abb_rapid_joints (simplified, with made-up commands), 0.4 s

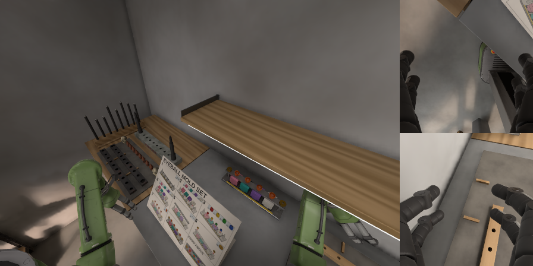R joints 26 -20 73 59 84 122 -63, 366 -561 169, -28 -75 -60, -94 35 0, 65, tips 19 -41 147, 18 40 147, -18 40 147, -18 -40 147. L joints 32 -39 95 62 75 -165 133, 369 379 137, 0 0 -100, 0 -100 0, 126, tips 18 74 147, 18 -74 147, -18 -74 147, -18 74 147. Torso joints 734. Base. Camera 119 6 746, 80 6 -59, 7 -100 0
T_ROB_R: MoveAbsJ [26.3,-19.6,72.8,58.7,84.2,122.2,-63.1], v10, fine, tool0;
T_ROB_R: g_MoveTo 64.7;
T_ROB_R: Set_thumb [18.7,-40.7,146.8];
T_ROB_R: Set_index [18.4,40.0,146.8];
T_ROB_R: Set_middle [-18.4,40.4,146.5];
T_ROB_R: Set_ring [-18.4,-40.4,146.6];
T_ROB_L: MoveAbsJ [32.3,-38.6,94.9,62.0,75.4,-165.0,133.0], v10, fine, tool0;
T_ROB_L: g_MoveTo 126.1;
T_ROB_L: Set_thumb [18.4,74.0,146.6];
T_ROB_L: Set_index [18.4,-74.1,146.5];
T_ROB_L: Set_middle [-18.4,-74.1,146.5];
T_ROB_L: Set_ring [-18.4,74.1,146.5];
Set_torso [734.1];
Set_base [0.0,0.0,0.0];

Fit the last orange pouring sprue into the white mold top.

T_ROB_R: MoveAbsJ [26.7,-19.9,72.7,59.2,84.6,121.5,-63.0], v10, fine, tool0;
T_ROB_R: g_MoveTo 65.2;
T_ROB_R: Set_thumb [18.7,-40.9,146.8];
T_ROB_R: Set_index [18.4,41.0,146.8];
T_ROB_R: Set_middle [-18.4,40.7,146.6];
T_ROB_R: Set_ring [-18.4,-40.7,146.6];
T_ROB_L: MoveAbsJ [32.3,-38.6,94.9,62.1,75.3,-165.0,133.0], v10, fine, tool0;
Set_base [0.1,-0.1,0.0];
